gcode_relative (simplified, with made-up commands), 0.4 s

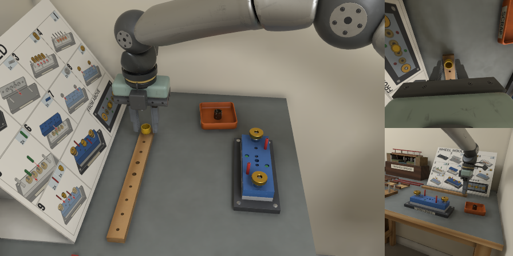R 704 -267 33, 0 0 -100, -100 0 0, 32. Base. Camera 546 321 532, 7 -76 -64, -100 -9 0

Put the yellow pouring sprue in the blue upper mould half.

G91 G1 X0.0 Y0.0 Z0.0 A0.0 B-0.1 C-0.5 S0.0
